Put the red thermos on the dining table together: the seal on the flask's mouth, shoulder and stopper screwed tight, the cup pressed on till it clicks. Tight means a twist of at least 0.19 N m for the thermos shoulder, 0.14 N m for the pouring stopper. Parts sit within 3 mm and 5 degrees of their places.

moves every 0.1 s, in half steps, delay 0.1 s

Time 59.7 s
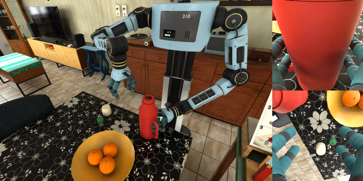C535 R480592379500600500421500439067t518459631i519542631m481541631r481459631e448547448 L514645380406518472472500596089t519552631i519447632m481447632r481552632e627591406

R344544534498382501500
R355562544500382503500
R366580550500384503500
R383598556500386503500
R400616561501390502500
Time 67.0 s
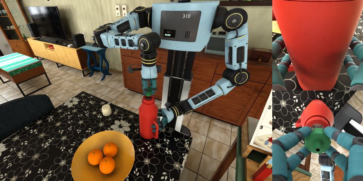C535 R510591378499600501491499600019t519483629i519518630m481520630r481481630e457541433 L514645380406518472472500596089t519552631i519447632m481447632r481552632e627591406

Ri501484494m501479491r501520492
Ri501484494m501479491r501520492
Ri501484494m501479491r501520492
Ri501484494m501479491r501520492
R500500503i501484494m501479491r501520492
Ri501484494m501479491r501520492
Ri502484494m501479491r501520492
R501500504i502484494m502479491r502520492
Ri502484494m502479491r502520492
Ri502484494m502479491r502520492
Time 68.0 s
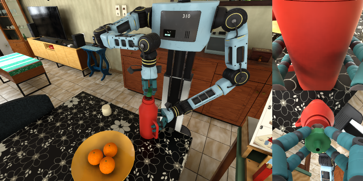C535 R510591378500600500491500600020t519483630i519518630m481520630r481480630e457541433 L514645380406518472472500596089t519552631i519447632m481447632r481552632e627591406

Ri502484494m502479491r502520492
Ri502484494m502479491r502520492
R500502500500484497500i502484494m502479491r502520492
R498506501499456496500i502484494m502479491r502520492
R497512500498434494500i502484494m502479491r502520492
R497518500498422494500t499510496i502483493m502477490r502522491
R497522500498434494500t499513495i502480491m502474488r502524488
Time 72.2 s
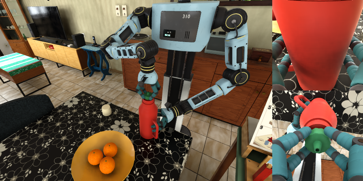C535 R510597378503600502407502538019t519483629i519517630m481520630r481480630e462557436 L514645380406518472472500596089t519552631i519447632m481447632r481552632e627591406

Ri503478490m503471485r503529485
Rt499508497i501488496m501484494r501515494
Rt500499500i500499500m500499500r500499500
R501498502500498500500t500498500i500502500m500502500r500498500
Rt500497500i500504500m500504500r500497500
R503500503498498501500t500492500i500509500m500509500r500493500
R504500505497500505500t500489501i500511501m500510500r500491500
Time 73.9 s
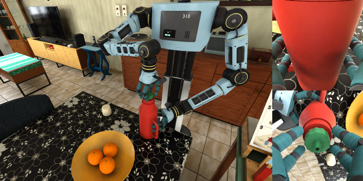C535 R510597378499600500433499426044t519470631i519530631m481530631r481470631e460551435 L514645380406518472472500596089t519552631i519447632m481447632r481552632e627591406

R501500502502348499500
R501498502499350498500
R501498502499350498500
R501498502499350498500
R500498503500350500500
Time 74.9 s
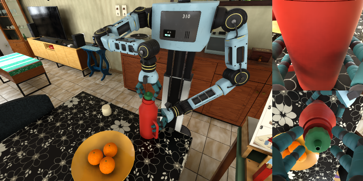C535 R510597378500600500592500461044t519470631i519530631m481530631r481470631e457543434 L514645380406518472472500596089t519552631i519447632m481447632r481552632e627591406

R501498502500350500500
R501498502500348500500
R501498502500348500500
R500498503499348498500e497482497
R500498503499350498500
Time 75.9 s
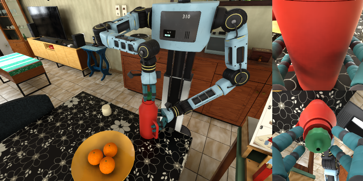C535 R510597378500600500487500599044t519470631i519530631m481530631r481470631e457538433 L514645380406518472472500596089t519552631i519447632m481447632r481552632e627591406

R500498503500458500500
R501498502500484500500
hold
hold
hold
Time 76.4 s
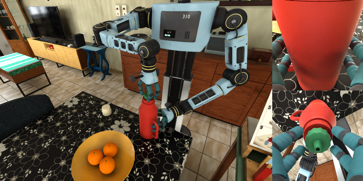C535 R510597378500600500452500588044t519470631i519530631m481530631r481470631e457538432 L514645380406518472472500596089t519552631i519447632m481447632r481552632e627591406

Rt500512500i500488500m500489500r500511500
hold
R501500504t500505500i500493500m500489500r500511500
Rt500503500m500499500r500505500
Rt500505499i500493498m500495499r500505499
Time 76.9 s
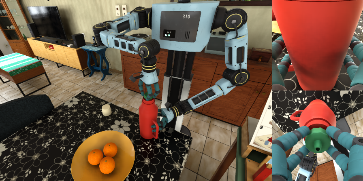C535 R510597378500600500452500588026t519480631i519521631m481522631r481479631e457537432 L514645380406518472472500596089t519552631i519447632m481447632r481552632e627591406

Rt500513495i500482493m500484494r500516494
R501500502t500514494i500478491m500479492r500520492
Rt499512496i500481493m500482493r500518493e502490496
R501498502500524500500t499510497i500482494m500483494r500517494
R501498502500568500500i500483494
R501500502500608500500r500516494
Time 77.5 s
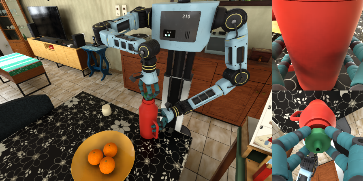C535 R510597378500600500456500590021t519482630i519519631m481521630r481480631e457537432 L514645380406518472472500596089t519552631i519447632m481447632r481552632e627591406

R501500502500636500500
R500500503500646500500t500512496i500481493m500481493r500519493
R500500503501650502500t500513495i500479492m500479492r500521492
R501500502501652502500i500478491m500478491r500521491
R501500502501652502500i500479491e503510500
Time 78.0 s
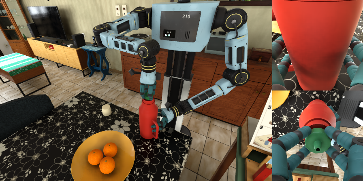C535 R510597378500600500542500591020t519483630i519519631m481520630r481480631e457539433 L514645380406518472472500596089t519552631i519447632m481447632r481552632e627591406

R501500502500654500500m500479492
R501500502500654500500
R501500502500654500500
R501500502500652500500 Lt500467498i501548494m501546494r501455494
R501500502501652502500
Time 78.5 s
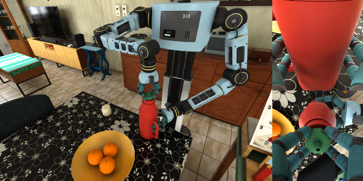C535 R510597378500600500598500522020t519483630i519519631m481520630r481481630e457542433 L514645380406518472472500596089t519552631i519447632m481447632r481552632e627591405

R501500502501652502500e503516503
R501500502500652500500
R500500503500652500500
R500500503500652500500
R500500503500654500500e504516502
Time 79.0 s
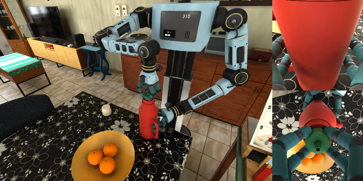C535 R510598378500600500563500423020t519483630i519519631m481520630r481481630e458545434 L514645380406518472472500596089t519552631i519447632m481447632r481552632e627591405

R501500502500654500500
R501500502500652500500 Li501548494m501547494r501455495
R500500500500652500500
R500500500500652500500
R500500503500652500500e508522504
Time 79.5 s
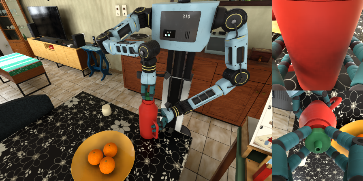C535 R510598378500600500478500403020t519483630i519519631m481520630r481481630e459549434 L514645380406518472472500596089t519552631i519447632m481447632r481552632e627591406

R500500503500652500500
R500500503500652500500
R501500502500654500500
R501500502500654500500e513524503
R501500502501654502500 Li501548494m501546494r501455495
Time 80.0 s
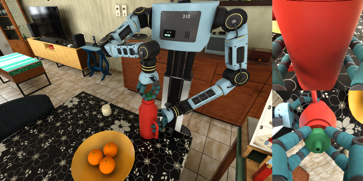C535 R510598378500600500403500477020t519483630i519518631m481520630r481480630e461554435 L514645380406518472472500596089t519552631i519447632m481447632r481552632e627591406

R500500503500628500500 Li501548494m501547494r501455495
R500500503500584500500 Li501548494m501547494r501455495
R503500503498544501500 Li501548494m501547494r501455495
Li501548494m501546494r501455495
Rt499511496i501480492m501479492r501520492 Li501548494m501546494r501455495
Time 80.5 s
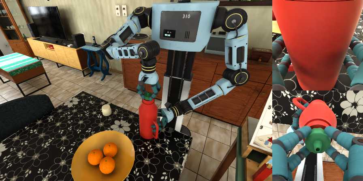C535 R510598378500600500409500543020t519483630i519518631m481520630r481481630e462558436 L514645380406518472472500596089t519552631i519447632m481447632r481552632e627591406

R501500502500500500500 Li501548494m501546494r501455495
Li501548494m501547494r501455495
Li501548494m501547494r501455495
Li501548494m501546494r501455495
Rt499506498i500490496m500489496r500511496 Li501548494m501546494r501455495
Rt500499500i500499500m500501500r500501500 Li501548494m501546494r501455495
R500500503500498500500t500498500i500502500m500502500r500498500 Li501548494m501547494r501455495
R500500503500496500500t500496500i500504500m500504500r500496500 Li501548494m501547494r501455495
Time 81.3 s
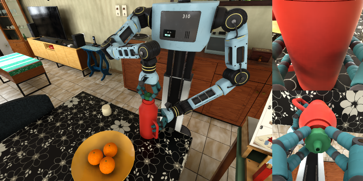C535 R510598378500600500410500543022t519482630i519520631m481521630r481480631e463558436 L514645380406518472472500596089t519552631i519447632m481447632r481552632e627591406

R500500503500476500500t500490500i500509500m500509500r500491500 Li501548494m501546494r501455495
R501500502500442500500t499488500i500511500m500511500r500489500 Li501548494m501546494r501455495
R501498502500408500500t499492500i500507500m500505500r500494500 Li501548494m501546494r501455495
R501498502500384500500t499497500i500503500r500498500 Li501548494m501546494r501455495
R503498503499372498500e486472496 Li501548494m501547494r501455495
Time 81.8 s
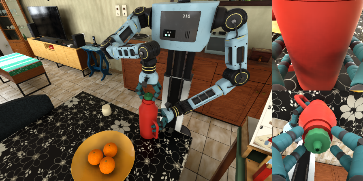C535 R510598378500600500402500521044t519470631i519530631m481531631r481470631e462557436 L514645380406518472472500596089t519552631i519447632m481447632r481552632e627591406

R500498503499368498500 Li501548494m501546494r501455495
R500498503499368498500 Li501548494m501546494r501455495
R500498503500368500500 Li501548494m501546494r501455495
R501498502500368500500 Li501548494m501546494r501455495
R501500502500366500500 Li501548494m501546494r501455495
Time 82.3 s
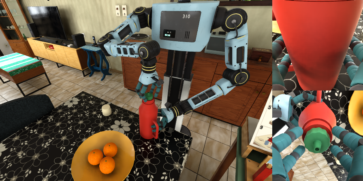C535 R510598378500600500415500447045t518469631i519530631m481530631r481470631e460552435 L514645380406518472472500596089t519552631i519447632m481447632r481552632e627591406

R501500502500388500500 Li501548494m501546494r501455495
R501500502500424500500 Li501548494m501546494r501455495
Li501548494m501546494r501455495
R500498503 Li501548494m501546494r501455495
Lt499466499i501548494m501546494r501455495
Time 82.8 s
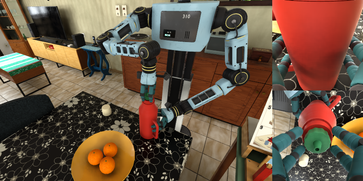C535 R510598378500600500474500403045t518469631i519530631m481530631r481470631e459550434 L514645380406518472472500596089t519552631i519447632m481447632r481552632e627591406

Li501548494m501546494r501455495
Li501548494m501546494r501455495
Rt500511500i500488500m500489500r500511500 Li501548494m501547495r501455495
Li501548494m501547494r501455494
Rt500510500i500490500m500489500r500511500 Li501548494m501547494r501455494
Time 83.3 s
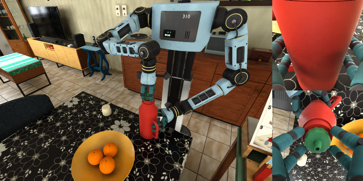C535 R510598378500600500476500403034t518475631i519525631m481526631r481474631e459550435 L514645380406518472472500596089t518552632i519447632m481447632r481552632e627591406

Rt500505498i500491497m500491497r500509497 Li501548494m501547494r501455494
Rt500513495i500479491m500481492r500520492 Li501548494m501547494r501455495
Rt500517493i500473487m500475488r500525488 Li501548494m501547494r501455495
R501498502500520500500t500515494i500475489m500477490r500524489e499494498 Li501548494m501547494r501455495
R501498502500552500500t500515494i500475489m500477490r500524489 Li501548494m501547494r501455494
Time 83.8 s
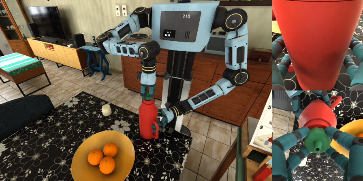C535 R510598378500600500476500403023t518480630i519519630m481519630r481481630e459550435 L514645380406518472472500596089t518552632i519447632m481447632r481552632e627591406

R501498502500586500500t500515494i500475488r500524489 Li501548494m501547494r501455494
R501498502500606500500m500477489 Li501548494m501547494r501455495
R501498502500616500500t500517493i500473487m500475488r500527487
R501498502500618500500t500519492i500470484m500471485r500530484
R501498502500614500500t500522490i500466481m500468482r500534481
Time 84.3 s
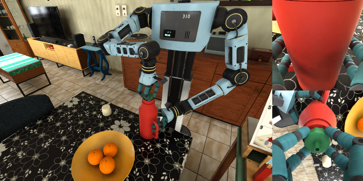C535 R510598378500600500432500426022t519481629i519518630m481518629r481481630e460551435 L514645380406518472472500596089t518552632i519447632m481447632r481552632e627591405

R501498502500608500500i500465479m500467480r500535479
R501498502500594500500t499520491i500468482m500470483r500532482e506512501
R500498503500576500500t499515494i500475488m500476489r500526488
R500498503500554500500t499517493i500472485m500473486r500529485
Rt499520491i500468482m500469483r500532482 L500500503498498501500
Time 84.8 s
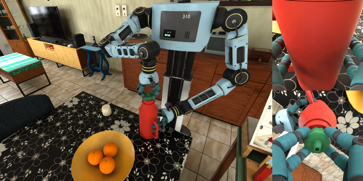C535 R510598378500600500401500489021t519481629i519518630m481518630r481481630e461555435 L514645380406518473472500596089t518552632i519447632m481447632r481552632e627591405

R501498502t499521491i500467481m500467482r500534481
Rt499521490
hold
Rm500468482
hold
Rt500511496i500482493m500482493r500518493
Rt500499500i500499500m500499500r500499500
Rt500498500i500502500m500502500r500498500
R501498502t500497500i500504500m500504500r500496500
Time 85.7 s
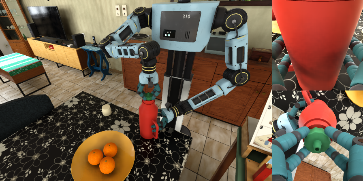C535 R510598378500600500400500498024t519479630i519519630m481519630r481480630e461555435 L514645380406518472472500596089t518552632i519447632m481447632r481552632e627591405

Rt500490500i500512500m500511500r500489500 L501498502
Rt500475501i500528500m500526500r500474500
Rt500476501i500528500m500529500r500473500
Rt500485501i500518500m500518500r500483500
Ri500507500m500507500
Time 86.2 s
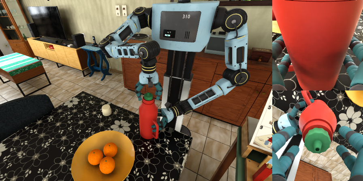C535 R510598378500600500400500499074t519455631i519545631m481545631r481455631e461555435 L514645380406518472471500596089t518552632i519447632m481447632r481552632e627591406

hold
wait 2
R501480504
R499444506498502501500e489468493
R492412528492508499500e466450509
R478396567480522498500e438452548
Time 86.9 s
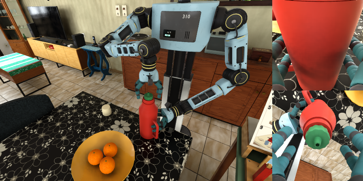C535 R510594378500600500400500499080t519452631i519549631m481548631r481452631e461554435 L514645380406518472471500596089t518552632i519447632m481447632r481552632e627591406

R454392579465540498500e422462584
R426394558449562500500e422466600
R398408521437576505500
R377432492432584514500
R372478488435582522500
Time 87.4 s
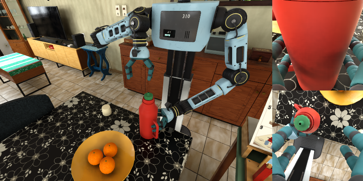C535 R498575387495596472405504531080t519452631i519549631m481548631r481452631e448546448 L514645380406518472471500596089t518552632i519447632m481447632r481552632e627591406

R374536504443572526500e485552605
R390588530456558525500e508594620
R409624553468544524500e527614635
R426640571476534522500e542606646
R439646583482528520500e557590655
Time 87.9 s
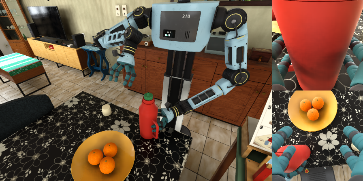C535 R477582387468581451424509564080t519452631i519549631m481548631r481452631e445555469 L514645380406518472471500596089t518552632i519447632m481447632r481552632e627591406

R449646593485524517500e572576661
R455642603488522517500e588564665
R455636612490522519500e608550667
R452628622489522522500e631536667
R438614630494520521500e632510658
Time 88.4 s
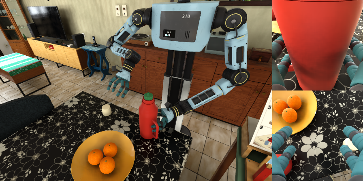C535 R465612405451571450435509576080t519452631i519549631m481548631r481452631e458570499 L514645380406518472471500596089t518552632i519447632m481447632r481552632e627591406

R422598638500512518500e610474645
R414596622505502516500e591470609
R416606589509496514500e586494564
R430612550507494512500e587530522
R450608518506494508500e586556489
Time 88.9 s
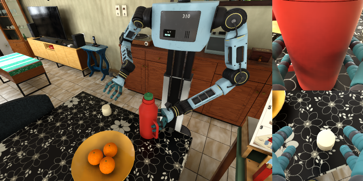C535 R452629425443566452439504579080t519452631i519549631m481548631r481452631e477569524 L514645380406518472471500596089t518552632i519447632m481447632r481552632e627591405

R470586501e572554477
R487554497
hold
R501510502
hold
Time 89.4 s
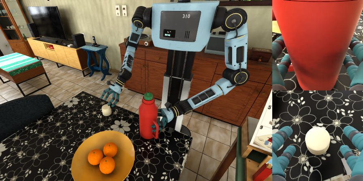C535 R445645427442566452437500577080t519452631i519549631m481548631r481452631e489577522 L514645380406518472471500596089t518552632i519447632m481447632r481552632e627591406

R501502502
hold
R500510500
R497530497e527522483
R494550492e543534470
R490564490e550542460
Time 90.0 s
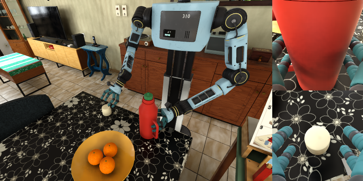C535 R444646426442566452437500577080t519452631i519549631m481548631r481452631e491578521 L514645380406518472471500596089t518552632i519447632m481447632r481552632e627591406

R488564489e549540455
R488558489e545538453
R491546492e535528461
Re523518474
R499512498
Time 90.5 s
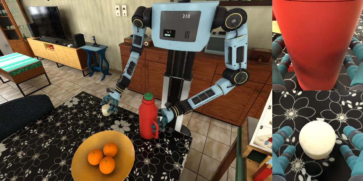C535 R442658424442566452437500577080t519452631i519549631m481548631r481452631e500585513 L514645380406518472471500596089t518552632i519447632m481447632r481552632e627591406

hold
hold
hold
Rt500511500i500487500m500487500r500513500
hold
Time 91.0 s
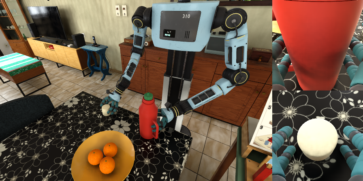C535 R442660424442566452437500577079t519453631i519548631m481548631r481452631e501586511 L514645380406518472471500596089t518552632i519447632m481447632r481552632e627591406

Rt500511500i500488500m500488500r500513500
Rt500511500i500488500m500488500r500512500
Rt500507499i500490499m500490499r500510499
Rt500514496i500477494m500475494r500525494
Rt500524492i500462486m500460485r500540485
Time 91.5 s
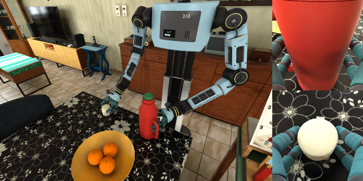C535 R442660424442566452437500577050t519467631i519533631m481535631r481465631e501586511 L514645380406518472471500596089t518552632i519447632m481447632r481552632e627591406

Rt500526491i500459483m500456482r500543482
hold
hold
R500480500t499523493r500542483e513500503
R499446498i500460484e507492518
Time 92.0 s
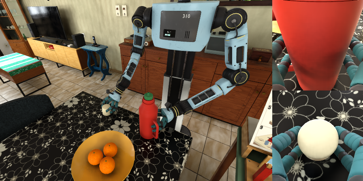C535 R442660424442566452437500577046t520470630i519532631m481534631r481467631e501586512 L514645380406518472471500596089t518552632i519447632m481447632r481552632e627591406

R500402490e492482532
R502364480e473474537
R506342469e463476528
R511332457e459484513
R520330448e461498493 Lt501466498i499548494m499547494r499455495
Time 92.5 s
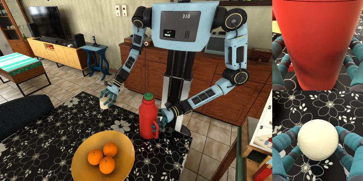C535 R441639421442566452437500577046t519470630i519532631m481534631r481467631e499583516 L514645380406518472471500596089t518552632i519447632m481447632r481552632e627591406

R528332439e465512469
R540340429501494502500e463524448
R550352416501484502500e453530427
R561366404500468500500e440526417
R573380394502448499500e426516416
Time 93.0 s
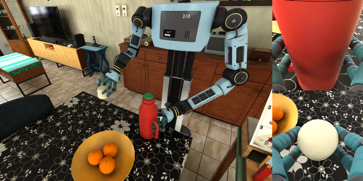C535 R447611410443566451435500576046t519470630i519532631m481534631r481467631e492585511 L514645380406518472471500596089t519552632i519447632m481447632r481552632e627591406

R590392395502428499500e418502422
R607402403503412497500e415490427
R624414414503404497500e418484430
R638424426503398497500
R651436439503396497500
